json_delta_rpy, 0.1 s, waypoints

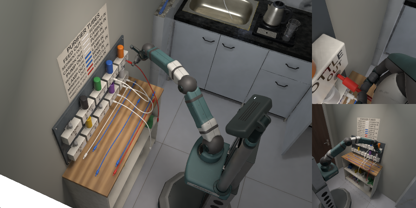R 701 -354 1080, 44 39 -81, 6 -91 -40, 0, tips 18 38 107, 19 52 108, 6 45 63. Base. Camera 115 889 2517, 18 -57 -80, -92 -38 6

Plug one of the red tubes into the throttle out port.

{"arm": {"position": {"x": 4.9, "y": -6.6, "z": 0.0}, "rotation": {"roll": -0.1, "pitch": 0.1, "yaw": -0.1}, "grip": 0.01, "thumb": {"thumb_x": 1.0, "thumb_y": 11.0, "thumb_z": -7.0}, "index": {"index_x": 2.0, "index_y": -11.0, "index_z": -7.0}, "middle": {"middle_x": 0.0, "middle_y": 0.0, "middle_z": -1.0}}, "base": {"forward": 0.2, "left": 0.0, "turn_left": 0.0}}
